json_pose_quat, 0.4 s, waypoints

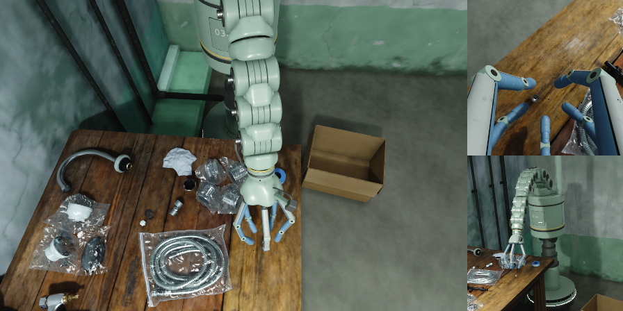R 730 219 79, 44 14 -88, 2 -99 -14, 52, tips 0 -33 191, 31 -10 191, 19 26 192, -19 26 192, -31 -10 191. Camera 930 219 833, -48 -14 -87, -21 98 -4
{"arm": {"position": [0.730, 0.219, 0.079], "rotation": [0.073, -0.971, 0.005, -0.228], "gripper": 0.052, "thumb": [0.000, -0.033, 0.191], "index": [0.031, -0.010, 0.191], "middle": [0.019, 0.026, 0.192], "ring": [-0.019, 0.026, 0.192], "little": [-0.031, -0.010, 0.191]}}

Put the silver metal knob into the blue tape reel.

{"arm": {"position": [0.742, 0.226, 0.061], "rotation": [0.074, -0.970, 0.005, -0.230], "gripper": 0.041, "thumb": [0.000, -0.027, 0.190], "index": [0.024, -0.008, 0.190], "middle": [0.014, 0.019, 0.190], "ring": [-0.014, 0.019, 0.190], "little": [-0.024, -0.008, 0.190]}}
